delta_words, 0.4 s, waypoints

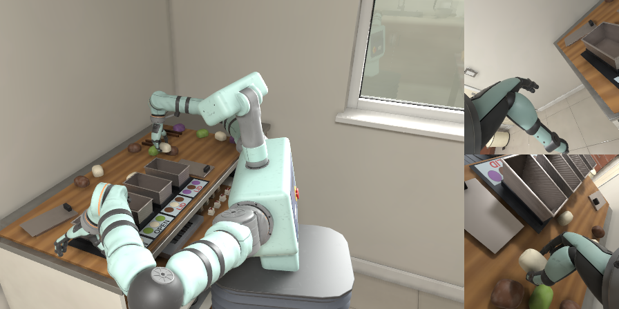R -306 762 1517, 19 91 37, -42 42 -81, 24, tips 13 13 104, 13 62 105, 5 37 56. L -367 666 732, 0 100 0, 99 0 -14, 81, tips 13 20 98, 17 -98 99, 3 -99 100. Base. Camera 849, 0 47 88, 100 1 0

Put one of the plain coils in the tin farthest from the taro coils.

R left 13 up 42 near 71 cw 14 close 15t500504500i501494499m500500501 L right 0t500501500i500500499m500500500 B500500500
